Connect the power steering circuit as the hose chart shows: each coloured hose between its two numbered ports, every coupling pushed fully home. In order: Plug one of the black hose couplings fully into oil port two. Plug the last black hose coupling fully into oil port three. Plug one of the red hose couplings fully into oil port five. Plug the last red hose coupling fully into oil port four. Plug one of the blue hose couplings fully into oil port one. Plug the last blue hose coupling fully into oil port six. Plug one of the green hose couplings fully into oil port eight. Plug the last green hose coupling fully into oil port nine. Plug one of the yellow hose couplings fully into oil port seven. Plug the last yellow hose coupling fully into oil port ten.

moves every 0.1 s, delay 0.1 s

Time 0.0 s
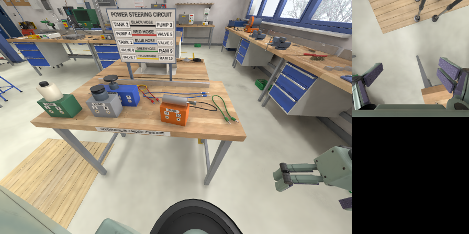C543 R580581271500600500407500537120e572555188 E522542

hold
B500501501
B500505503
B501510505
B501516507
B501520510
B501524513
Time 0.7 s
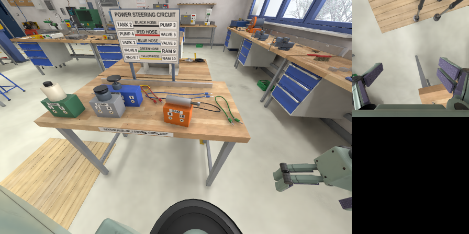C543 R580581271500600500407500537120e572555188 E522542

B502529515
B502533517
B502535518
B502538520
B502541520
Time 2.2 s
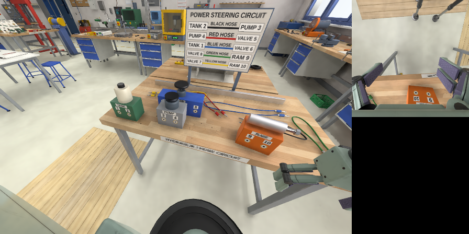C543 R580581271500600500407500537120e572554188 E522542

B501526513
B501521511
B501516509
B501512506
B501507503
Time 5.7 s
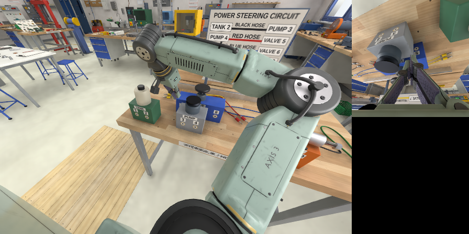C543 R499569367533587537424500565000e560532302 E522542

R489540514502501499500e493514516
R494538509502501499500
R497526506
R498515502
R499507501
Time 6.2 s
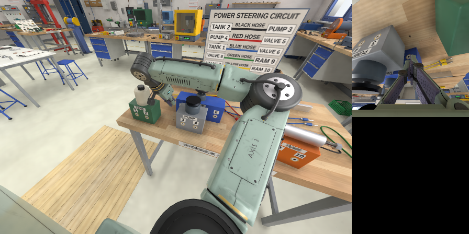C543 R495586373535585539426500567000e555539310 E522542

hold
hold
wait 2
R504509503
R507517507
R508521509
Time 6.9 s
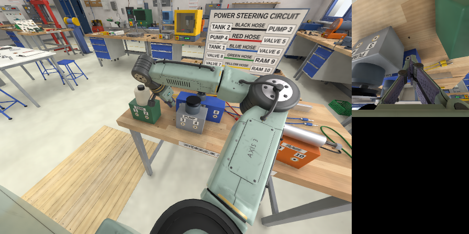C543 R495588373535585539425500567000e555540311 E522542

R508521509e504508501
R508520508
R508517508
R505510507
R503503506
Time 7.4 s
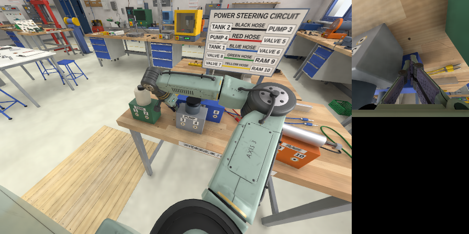C543 R499598378535585539426500567000e558546312 E522542

R502499505
R502498505
R502497506
R502496507
R503496508
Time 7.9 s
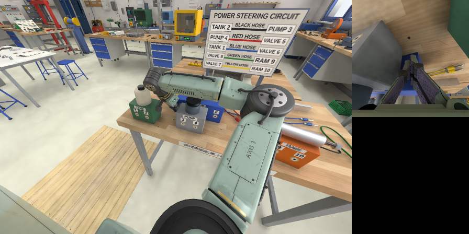C543 R500599379535586538425501567000e558546312 E522542

R503495509502500499500
R504494510
R504494510
R504495510
R504495511
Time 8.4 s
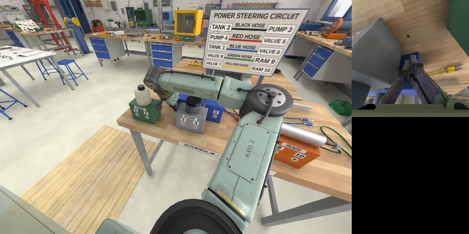C543 R500599381535586537425502566000e557547313 E522542

R504496511
R505496511
R505497512
R505497512503501499500
R505498513
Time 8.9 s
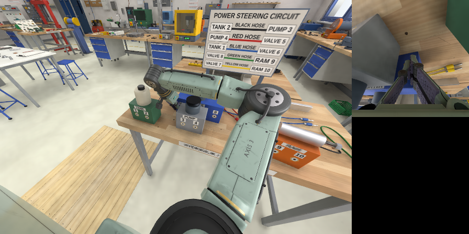C543 R500598383535586537425502566000e557547313 E522542

R505498513
R506498514
R506498515
R507499515e498498500
R507499515502502499500
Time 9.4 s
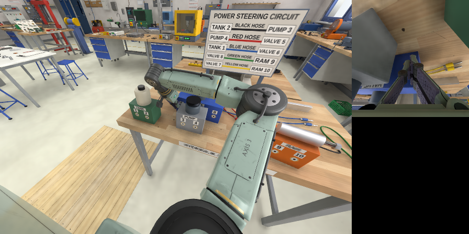C542 R501598386535586538425501567000e556548315 E522542

R507499516
R508499516
R508500516
R509500516503501499500
R509500516
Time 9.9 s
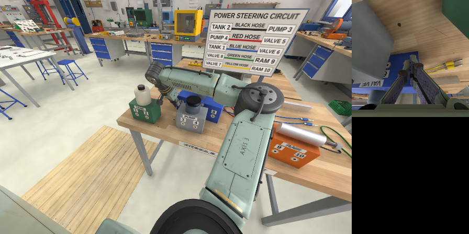C542 R501597389535586537426502568000e554547315 E522542

R509500516
R509500516
R510501516502502499500
R510501515
R510501515
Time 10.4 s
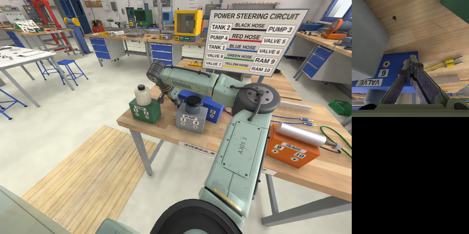C542 R502597393536586537427501568000e553548317 E522542

R511501516
R511501516
R512501516
R512501516
R512502517502502499500e498499501
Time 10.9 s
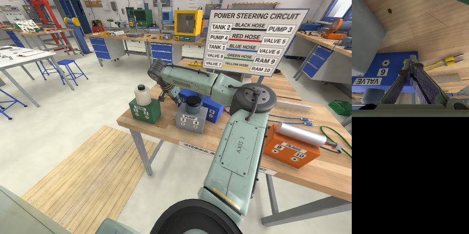C542 R503597396536586537427501568000e552548318 E522542

R512502516
R512502515
R512502515
R513502516502502499500
R513502516
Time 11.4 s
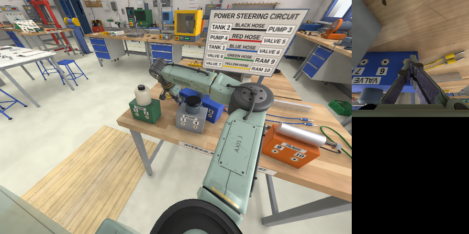C542 R504597399536586537428501569000e551548318 E522542

R514502516
R514502516
hold
hold
hold
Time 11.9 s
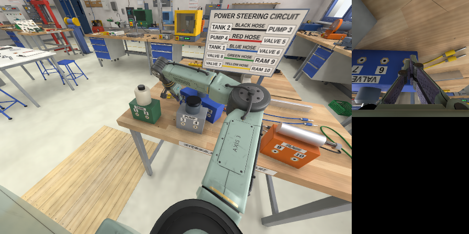C542 R505597402536586537428501569000e550549319 E522542

hold
R504502503
R499499498
R493491493
R489481487e496487497
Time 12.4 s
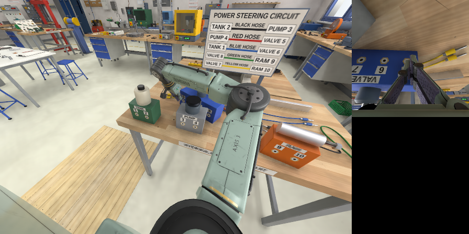C543 R505597402537585537429500570000e550549319 E522542

R487472483e496481494
R493468480500498500500
R508466477499494500500
R523467475499491501500
R530467474499489501500e535488466
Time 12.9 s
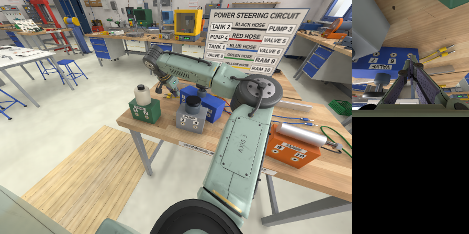C543 R502582392536585539426500567000e552541314 E522542

R532467474498488501500e533489464
R531468474498489501500
R530470475498490501500
R527477478498491500500
R525484480498491500500
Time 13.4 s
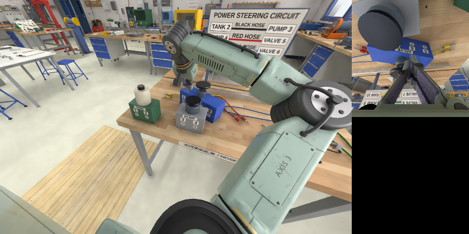C543 R518565379525586544414500550000e569537295 E522542

R526492478498491500500e523508472
R528498476499490500500e525512468
R525505478499491501500e523516471
R522512481498492501500
R521525483498493500500
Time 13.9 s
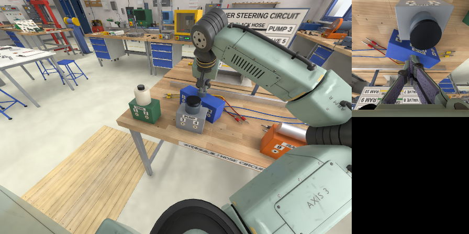C543 R531561367517587546406500534000e581542280 E522542

R521536482499493500500
R521541483499493500500
R519539484499493500500e516532472
R511531490499496500500
R504523495499498500500
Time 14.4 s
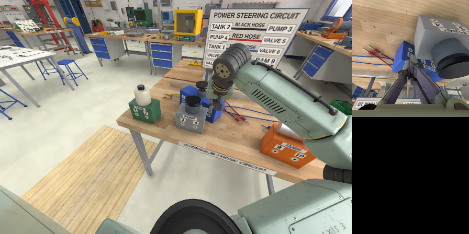C543 R542579358510588547402500521000e592559266 E522542

R500512499
R500505500
R500501500
hold
hold
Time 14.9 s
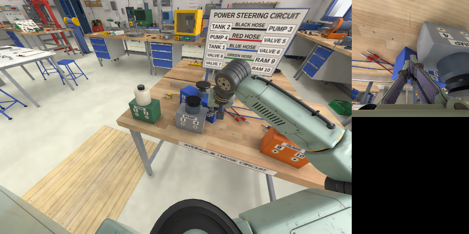C543 R544586356510588546402500520000e593564264 E522542

R501510505
R502519510
R502524513
R503523512e500509504
R504516510
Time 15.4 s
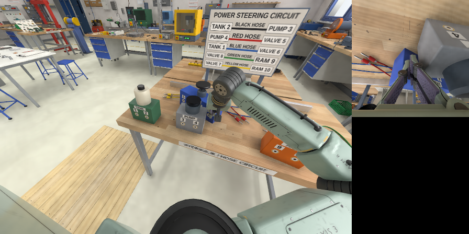C543 R544594360509588546402500520000e593567266 E522542

R505508508500501500500
R506503506
R507502508
R508501509
R509500510
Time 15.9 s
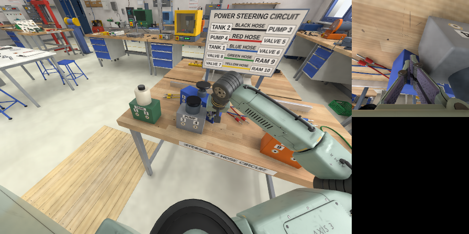C542 R545596363509589545402500519000e593569267 E522542

R511500512
R513501514
R514501515
R514501516
R514502517
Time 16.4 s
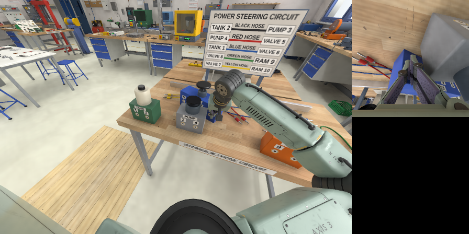C542 R547596364508589544402500519000e593569268 E522542

R513502517
R513502517
R512502518
R512503518
R512503518
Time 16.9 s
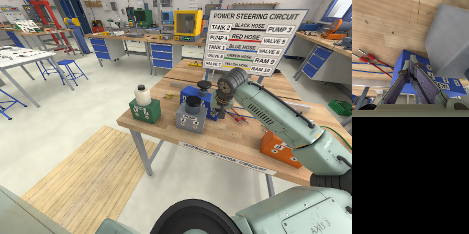C542 R551596367509589544402500519000e593569269 E522542

R511503518502501500500
R511503519
R510503519e499499504
R510503519
R509503520
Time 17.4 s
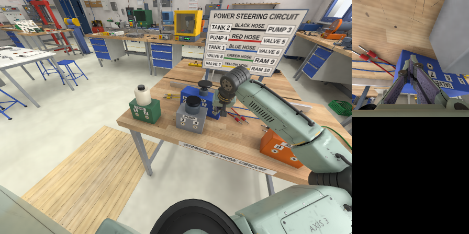C542 R554596370508589544402500519000e593569270 E522542

R509503520
R509504520
R508504520
R507504520
R507504521
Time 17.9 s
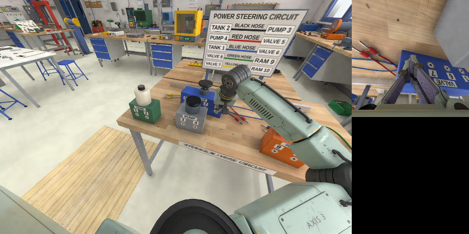C542 R556595374509589544402500520000e592569272 E522542

R507504521
R507504522
R506504521
R505504521
R500503502500500500514
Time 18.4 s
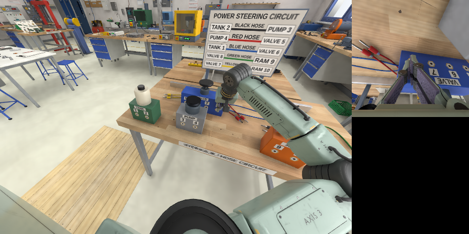C542 R558595376510589544402500521000e591569273 E522542

R500503502500500500505
hold
hold
hold
hold
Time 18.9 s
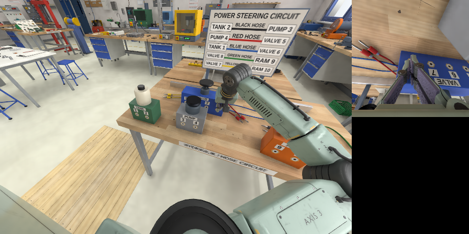C542 R558596376510590543402501521000e591569273 E522542

R500501500
hold
R499500499499499500500
R499500498498492501500
R499501497496484502500
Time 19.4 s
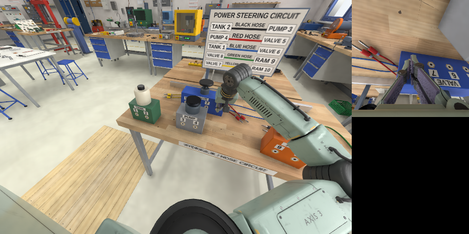C543 R558596376509590543402501519000e591569272 E522542

R499502496493476503500
R498501496492470504500
R498502495491468504500e497505510
R499503494491467504500e495502515
R498502494491466504500e493500518
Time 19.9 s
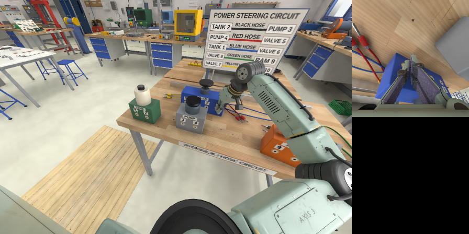C543 R557597373485595528405494470000e591573275 E522542

R498502494491466504500e491497522
R495503495491467503500e490485520
R492504496491468503500e488472519
R488506497492471503500e486473521
R483507499493473503500e484478523
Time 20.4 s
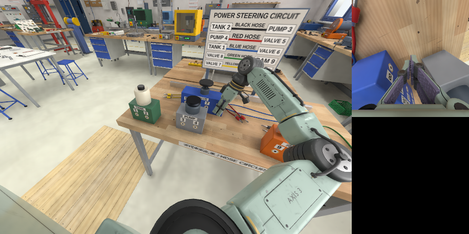C543 R555598370469595497440478423000e586567285 E522542

R481508501494477502500e484486522
R481508501495481502500e485490521
R483506501496487502500e488491514
R486503499498492501500e493492507
R491501496499496500500e498496501
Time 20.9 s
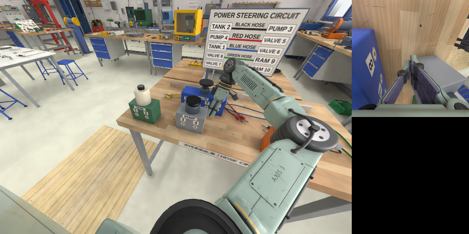C543 R545602371469592477472468410000e578559296 E522542

R496500494e502498496
R498500494
R498499495
R498498496
R498498495
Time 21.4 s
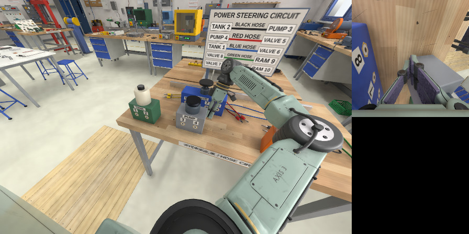C543 R543602368470593477473468409000e578558295 E522542

R497497493
R496497492
R496497491499500501500
R496497490499501501500
R496497490499502501500
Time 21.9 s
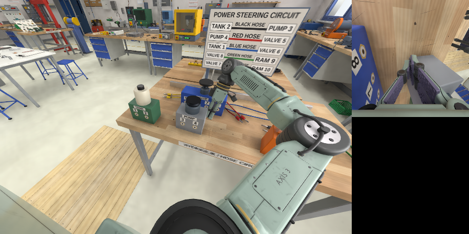C543 R543602367470593478471469409001e579557293 E522542

R495497490499502501500
R495497490498502502500
R495498489498501502500
R495498489499502502500
R494498489499502501500
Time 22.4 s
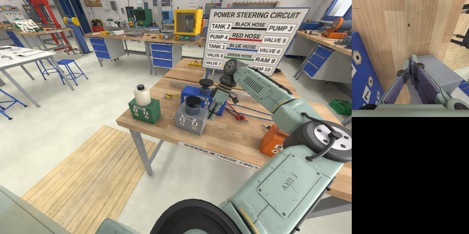C543 R543601364469593480464470412001e582557289 E522542

R494498490498501501500
R494498490498501502500
R494499490499502502500
R494499490499502502500e503497493
R493499489498501502500e503498493
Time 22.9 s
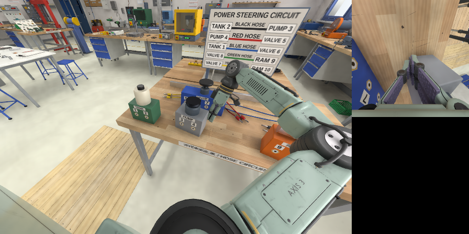C543 R543601362468593483458470415001e584557285 E522542

R493499489499501502500
R493499489499502501500
R493499490498502501500
R493499490498501501500
R493499490499501502500
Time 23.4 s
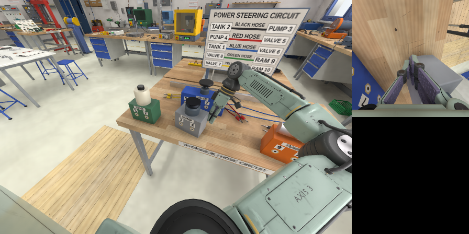C543 R543601359467593485452469418001e585556281 E522542

R492499490499501502500
R492499490498501501500
R492499490498501501500
R492499489499501502500
R492499490499502502500
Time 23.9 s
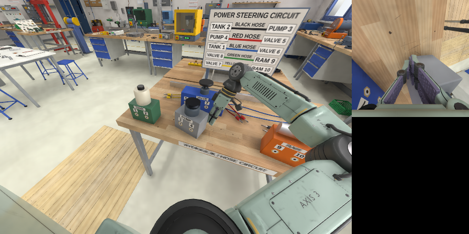C543 R542601356466593487446469421001e587556278 E522542

R491499490499501502500
R491499490499501501500
R491499490499501502500
R491499490499501502500
R491499491499501502500
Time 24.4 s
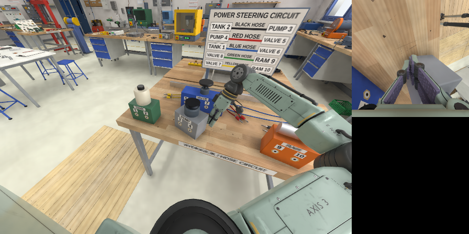C543 R542601354465593490441469425001e588555274 E522542

R491499490499501501500e503506495
R491499491499501501500e502505497
R491499493
hold
R492499495499498502500
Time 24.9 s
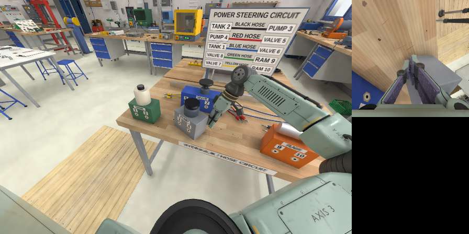C543 R541601351465593492437470429002e589556271 E522542

hold
R493499497
R499500501
R503500506499498501500
R501499515499500495500
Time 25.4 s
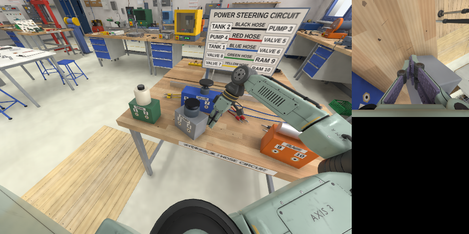C543 R542601352464593491438469428000e590556271 E522542

R495500523499503489500
R486500527499504484500e479475532
R481500526499504483500e474473535
R478499527497504485500e470479540
R478500526495502488500e467487542
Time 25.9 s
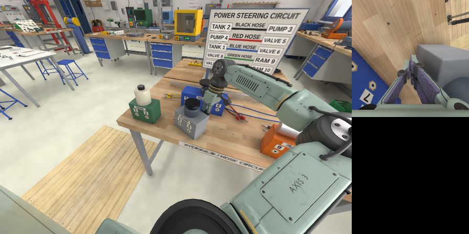C543 R536601364486598489428482433000e581548286 E522542

R478501526494501490500
R476500526492500491500
R476500526492500492500
R477501525491500492500
R480501517487502494500
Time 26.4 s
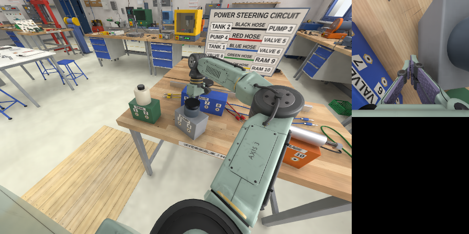C543 R524601379502597475424485436000e561546309 E522542

R483502509484503497500e456511532
R488503504485503499500e460505524
R491501501488502500500e465496515
R493499498e479490506
R494499497498501499500
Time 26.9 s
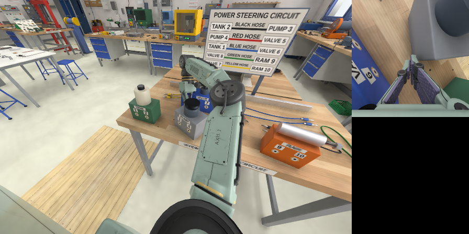C543 R516602382504587451421473445000e539549324 E522542

R496499496
R497499497500500500500
R497498497
R497497497
R495497496500499500500
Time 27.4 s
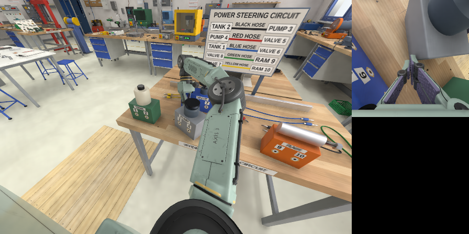C543 R514601381504587451421473445000e537547324 E522542

R494497495500498500500
R492497495499497501500
R491497494499496501500
R490497494499496501500
R490497493499496501500
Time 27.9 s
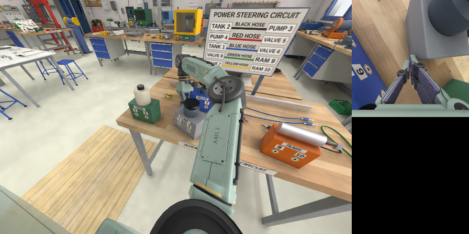C543 R513601380507588453424475441001e537546323 E522542

R490498493498496501500
R490498493498496501500
R489499493499496501500
R489499493499495501500
R489499493498495501500
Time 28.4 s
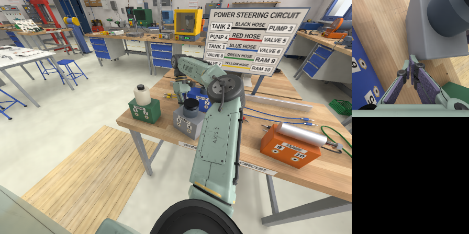C543 R510600379512588454429475435001e536545323 E522542

R490499493498496501500
R490499492499496501500
R490499492499496501500
R490500492498496501500
R490500492498496501500e497497500
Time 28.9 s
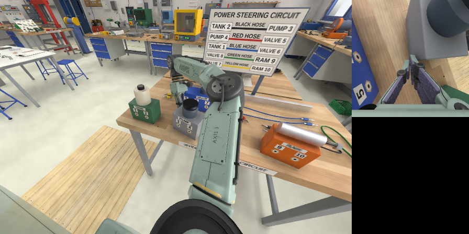C543 R507600378516588455435475429001e535544323 E522542

R490500492498496501500e498496499
R490500491498496501500
R490500491498496501500
R490500491499496501500
R491500491498496501500
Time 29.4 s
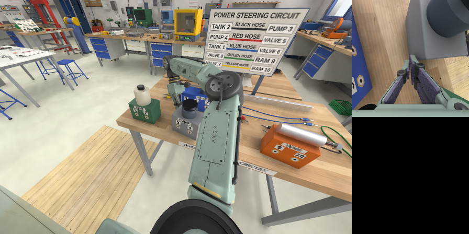C543 R505600377519588456441475424002e534543323 E522542

R491500491498495501500
R491500491498496501500
R491500490498496501500
R491501490498496501500
R492501491499496501500
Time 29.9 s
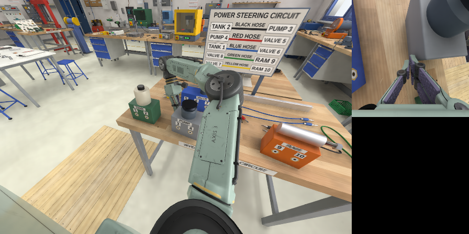C543 R502600375523588458448475419002e534542323 E522542

R493501492
hold
hold
hold
R499500498
R501498503
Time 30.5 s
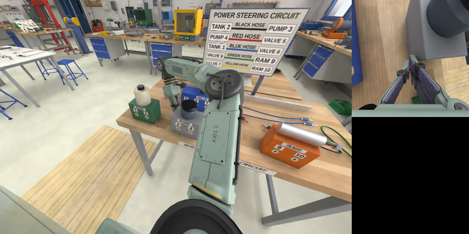C543 R501600374524588459450475417002e534541323 E522542

R499488510e486499504
R497479515499500500500e473491504
R495474517e463484502
R495473516e457481501
R505474512502500500515e471480495
